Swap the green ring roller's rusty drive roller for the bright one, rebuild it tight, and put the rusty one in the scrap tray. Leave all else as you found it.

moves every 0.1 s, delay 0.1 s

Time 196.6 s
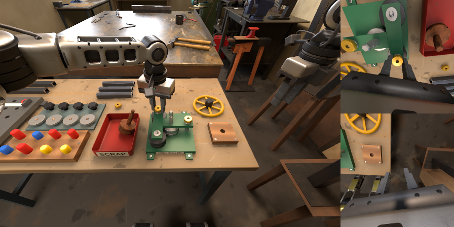C546 R580568327500600500595500530036e620512266 L489592342500600500414500551027e427527305 E500546

L500501500499513500500
hold
hold
L500501500500475500511
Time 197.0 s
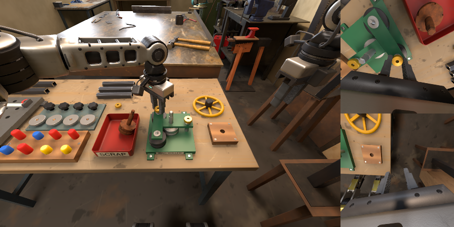C546 R580568327500600500595500530036e620512266 L489592342500600500427500568027e427528305 E500546

L500501500500450500500e501496500
L500501500500440500500
L500499500500439500500
L500499500500439500500e501496500
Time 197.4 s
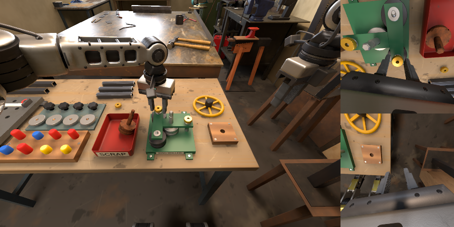C546 R580568326500600500595500530036e620512266 L489592342500600500400500506038e427527305 E500546

L500500500500440500500
L500500500500440500500e501496500
L500500500500440500500
L500499500500440500500e502494500
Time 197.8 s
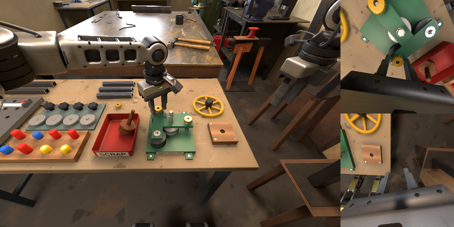C546 R580568327500600500595500530036e620512266 L489592342500600500433500425038e428525305 E500546

L500500500500440500500
L500500500500439500500
L500500500500439500500e502495500
L500500500500440500500
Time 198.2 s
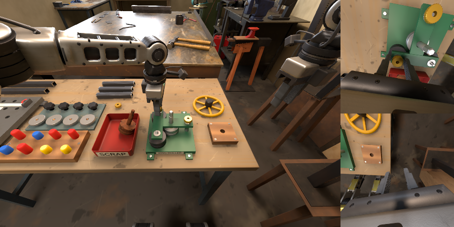C546 R580568326500600500595500530036e620512266 L489592342500600500517500401038e428523305 E500546

L500500500500440500500
L500500500500440500500e501494499
L500500500500440500500
L500500500500439500500
